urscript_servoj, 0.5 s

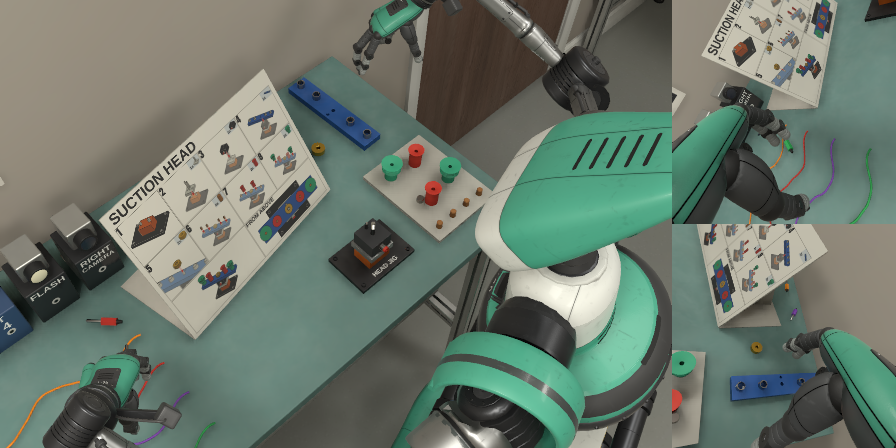R joints 53 65 -15 89 94 -92 -26, 503 -384 1056, -6 8 -99, 75 66 0, 96, tips 15 -12 123, 24 105 124, 6 106 125, -10 40 66, -22 39 60. L joints 65 62 -23 75 95 -99 -52, 520 418 1052, 1 0 -100, -51 86 0, 65, tips 15 -7 125, 24 -87 126, 7 -87 125, -10 -41 66, -21 -39 59. Torso joints 236. Base. Camera 69 621 2099, 27 -49 -83, -88 -48 -1
servoj([0.9296, 1.1371, -0.2546, 1.5559, 1.6367, -1.6082, -0.4509]) # right
rq_move(0) # right
set_thumb([0.015, -0.012, 0.123]) # right
set_index([0.024, 0.105, 0.124]) # right
set_middle([0.006, 0.106, 0.125]) # right
set_ring([-0.010, 0.040, 0.066]) # right
set_little([-0.022, 0.039, 0.060]) # right
servoj([1.1325, 1.0747, -0.4060, 1.3032, 1.6600, -1.7205, -0.8996]) # left
rq_move(82) # left
set_thumb([0.015, -0.007, 0.125]) # left
set_index([0.024, -0.087, 0.126]) # left
set_middle([0.007, -0.087, 0.125]) # left
set_ring([-0.010, -0.041, 0.066]) # left
set_little([-0.021, -0.039, 0.059]) # left
set_torso([0.236])
set_base([0.000, 0.000, 0.0000])

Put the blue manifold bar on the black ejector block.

servoj([1.1790, 1.0160, -0.7335, 1.2262, 1.7650, -1.4123, -1.0281]) # right
set_index([0.023, 0.106, 0.124]) # right
set_ring([-0.010, 0.040, 0.067]) # right
set_little([-0.021, 0.039, 0.060]) # right
servoj([1.1305, 1.0755, -0.4056, 1.3036, 1.6611, -1.7200, -0.8998]) # left
set_middle([0.007, -0.086, 0.125]) # left
